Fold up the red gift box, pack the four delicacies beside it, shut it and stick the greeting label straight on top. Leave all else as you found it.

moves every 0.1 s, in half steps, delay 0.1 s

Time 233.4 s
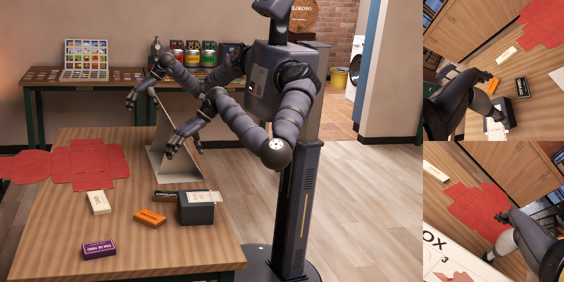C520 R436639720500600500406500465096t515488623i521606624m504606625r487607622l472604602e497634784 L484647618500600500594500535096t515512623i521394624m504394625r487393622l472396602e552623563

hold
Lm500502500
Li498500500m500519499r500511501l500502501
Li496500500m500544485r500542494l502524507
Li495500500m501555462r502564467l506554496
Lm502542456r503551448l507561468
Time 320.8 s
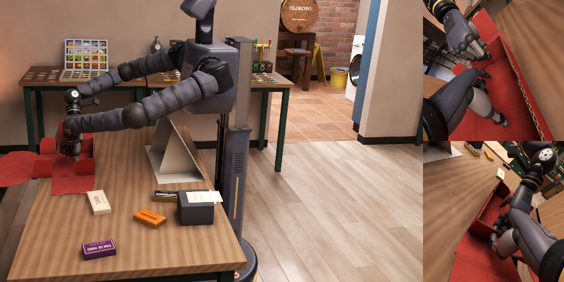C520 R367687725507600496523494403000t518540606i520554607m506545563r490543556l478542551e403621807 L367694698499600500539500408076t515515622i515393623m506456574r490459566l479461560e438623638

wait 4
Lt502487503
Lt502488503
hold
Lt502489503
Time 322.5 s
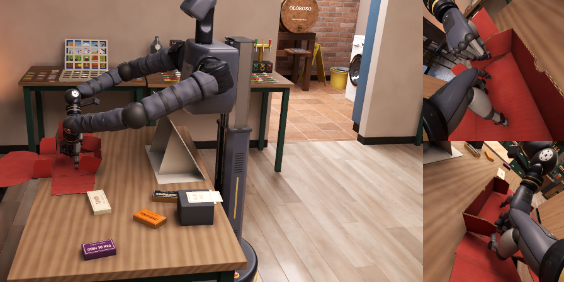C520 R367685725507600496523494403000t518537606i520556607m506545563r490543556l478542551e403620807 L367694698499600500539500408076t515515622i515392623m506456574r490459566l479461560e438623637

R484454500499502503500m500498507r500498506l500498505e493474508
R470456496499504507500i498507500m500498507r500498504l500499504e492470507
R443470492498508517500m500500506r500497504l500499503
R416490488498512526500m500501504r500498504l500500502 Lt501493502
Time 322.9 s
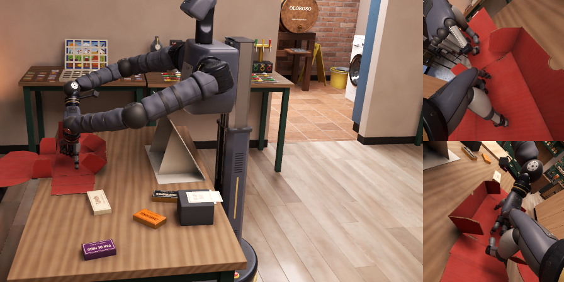C520 R363675724502600495521495402012t518528606i518566607m506542570r490541561l478540555e402615808 L367694698499600500539500408076t515515621i515392623m506456574r490459566l479461560e438623637

R396500488496512530500m500501503
R386504486493510533500l501500502
R384510487493508533500m500500501r500501502
R390512489496508530500l500500502e485508451
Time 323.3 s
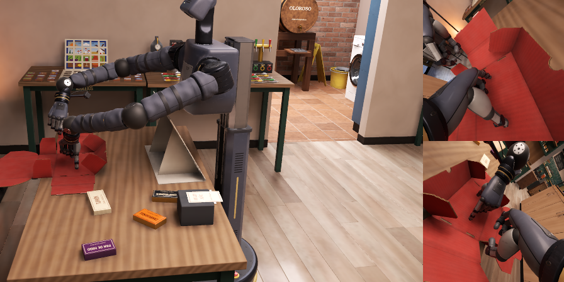C520 R340674721479597492514495401012t518528606i518567607m506543574r490539564l479539557e399617800 L366694698499600500539500408076t515515621i515393623m506456574r490459566l479461560e438623637

R425510492497504520500l500500502
R469506496
hold
R496506500
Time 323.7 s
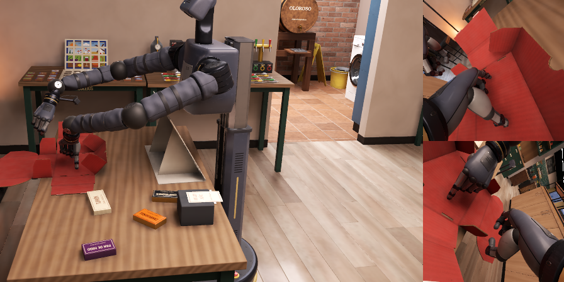C520 R327675720467594491512495401012t518528606i518567607m506543574r490540566l479539560e397617796 L366694698499600500539500408076t515515622i515393623m506456574r490459566l479461560e438623638

hold
hold
hold
Lt500493501
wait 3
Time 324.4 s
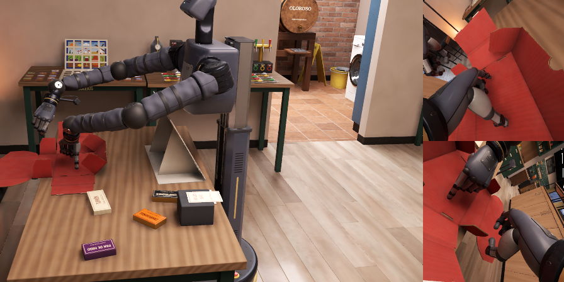C520 R327675720467594491512495401012t518528606i518567607m506543574r490540566l479539560e397617796 L367694698499600500539500408076t515515621i515393623m506456574r490459566l479461560e438623638

R496508500i500499500 Lt500492502
R495520498t500505500i500495500
R494532497500500500500
R494538497i501495500 Li502516504
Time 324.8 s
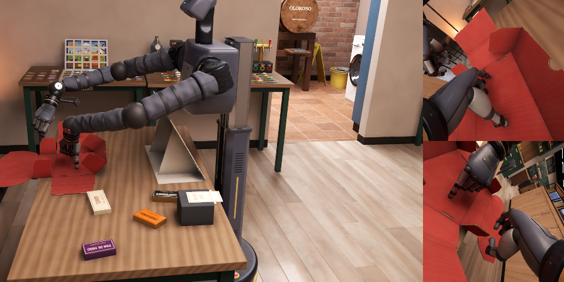C520 R327678720467594491512495401007t518531606i518563608m506543574r490540566l479539560e398619795 L367694698499600500539500408076t515515621i515393623m506456574r490459566l479461560e438623637

R494538497i501495500
R495538498501502502500i501495500
R495536498t500501500i500495500
R495526498t500503500i500495500 Lt500492502
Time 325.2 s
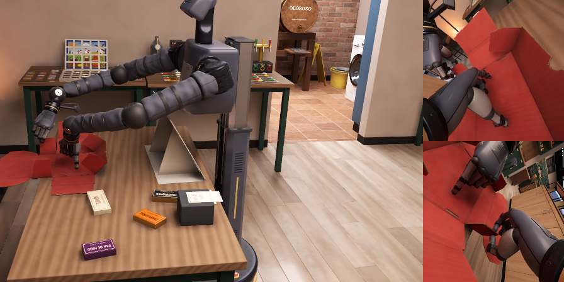C520 R327685720466594492512495401002t518533606i519558608m506543574r490540566l479539560e399623793 L366694698499600500539500408076t515515621i515393623m506456574r490459566l479461560e438623637

Rt500503500i500495500
Rt500504500i501495500
R496504500t500501499i500498499
Rt501507496i502493495m500500498r500500498l500500498 Li501516504
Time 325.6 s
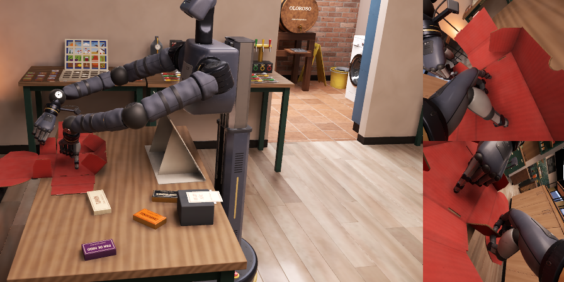C520 R327686719466594491512495401000t518536606i519553608m506544574r490540566l479539560e399623792 L366694698499600500539500408076t515515621i516393623m506456574r490459566l479461560e438623637

Rt502515490i503487489m500500497r500500497
Rt503520486i504483486m500500497l501500497
Rt503519487i503484487m500500497r500500497
Rt503521487i504482487m500500497r500500497l501501498
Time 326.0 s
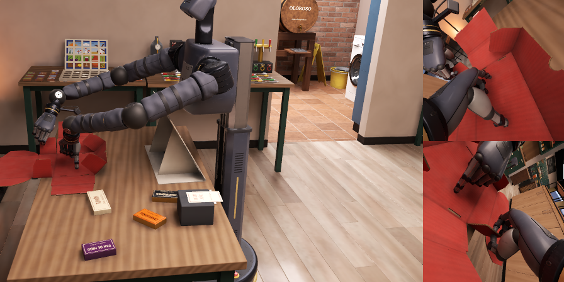C520 R327686719466594491512495401000t518537605i519552606m506544572r490540563l479539557e399623792 L366694698499600500539500408076t515515621i515393623m506456574r490459566l479461560e438623637

R496502502m500500497l501500498
R507492501499502503500m500500497r500500497l500500498
R521480500499504507500m500500497l500500498
R535476502500504509500e510476556
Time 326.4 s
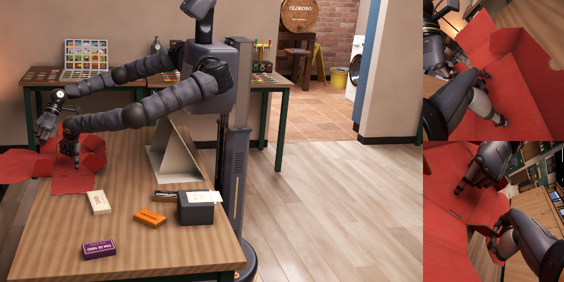C520 R330684719463592491511495401000t518537606i519552608m506546569r491540559l479540554e400622797 L366694698499600500539500408076t515515621i516393623m506456574r490459566l479461560e438623637

R544476501500504509500t503521485i505482485m500500497r500501498l500501498e511470558
R549484503500504509500
R553492506499504510500 Li500516504
R555502509499504510500i505481483m500500497r499501499l500501499 Lt499493501
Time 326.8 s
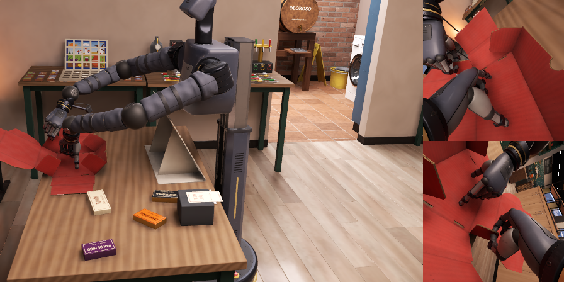C520 R340679720455589492509496400000t518538606i519552608m507546566r491541557l479541552e403617808 L366694698499600500539500408076t515515621i516393623m506456574r490459566l479461560e438623637

R555512509500504509500 Li499516504
R551522511499504507500 L505538493
R544532510499504507500i505481484r500501499l500501499 Lt499492502
R537542510501504506500
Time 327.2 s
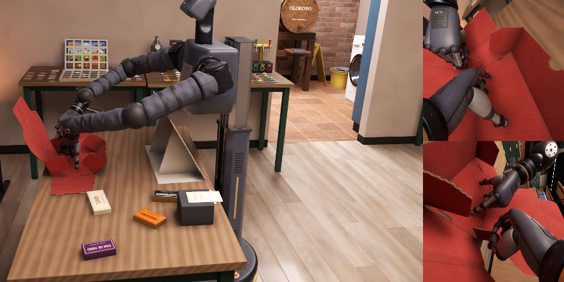C520 R350682722447585492507495400000t518538606i519552608m507545563r490542557l478542552e407618816 L367694698499600500539500408075t515515621i515392623m506456574r490459566l479461560e438623638

R527550508501504506500
R511542508
R498528505
Lt501493502
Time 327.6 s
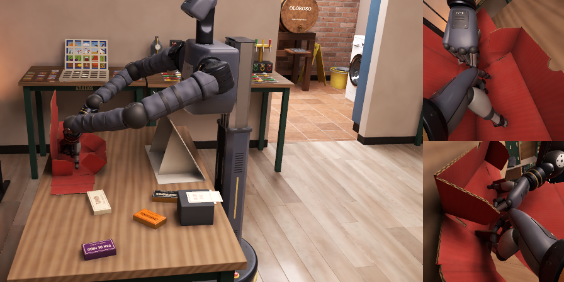C520 R355686722444582492506495400000t517538606i519552607m507545563r490542556l478542551e411622818 L367694698499600500539500408075t514515621i514393623m506456574r490459566l479461560e438623638

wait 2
Lt502493501
hold
Li501516504
Lt502494502
hold
Li501516505
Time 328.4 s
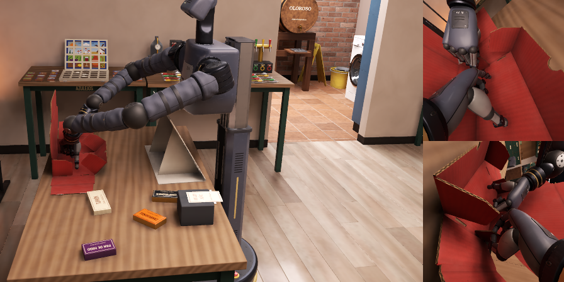C520 R355686722444582492506495400000t517538606i519552607m507545563r490542556l478542551e410622817 L367694698499600500539500408076t514515621i515393623m506456574r490459566l479461560e438623638

Lt503493502i502516504
Lt503492502
Lt503493502
hold
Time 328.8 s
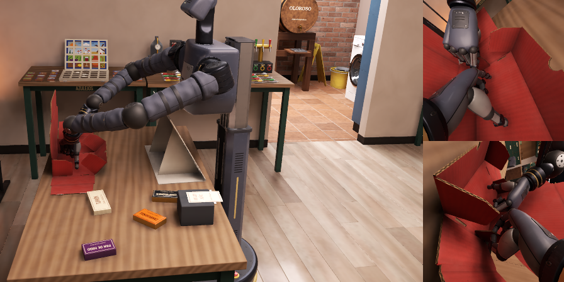C520 R355686722444582492506495400000t517538606i519552607m507545563r490542556l478542551e410622817 L367694698499600500539500408075t515514622i515393623m506456574r490459566l479461560e438623638

hold
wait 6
L506506490496500497500i501516504
L509474484500502500500e505476463
Ri504482486r500501500 L516440466511504508500t502498501e523472429
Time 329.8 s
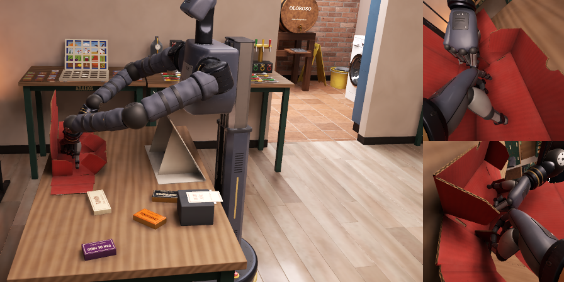C520 R355686722444583492506495400000t517537605i519552606m507545563r490542556l478542551e411622818 L368692696499600500538500408063t517509623i516406626m506456574r490459566l479461560e439621634

L526416452523508517500t499503500i499495499e551482400
L539414429530510527500i499488498e582502386
L546424416536510533500i499488497e607524390
L552452411536510537500t499501500e624548410
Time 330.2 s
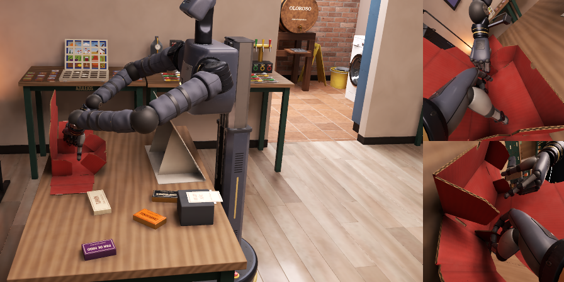C520 R354686722444583492506495400000t518537605i520552606m507545563r490543556l478542551e411622818 L375673683480596521530526408070t516512623i515397625m506456574r490459566l479461560e456620610

L558484414533506541500i500497499e633566435
L566520442532500542500e635580464
L568544470529494537500
L544536490519494522500
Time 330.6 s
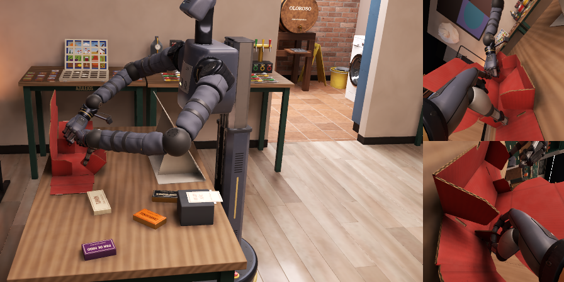C520 R354686722444583493506495400000t518537605i520552606m507545563r490543556l478542551e411622818 L389674671454578542517554418072t515512623i515394624m506456574r490459566l479461560e484636601

L514516497
hold
hold
hold
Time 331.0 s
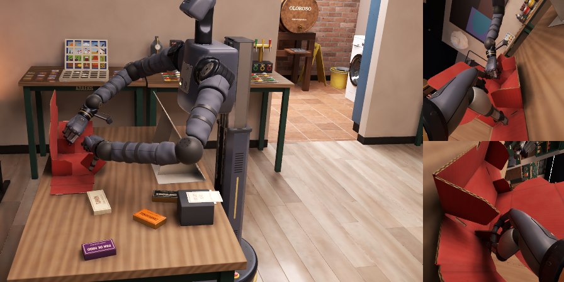C520 R354686722444583492506495400000t518537605i520552606m507545563r490543556l478542551e411622818 L391676671451575543516557419072t515512623i515394624m506456574r490459566l479461560e487639602

hold
L496504497500500500500
L494504497
hold
hold
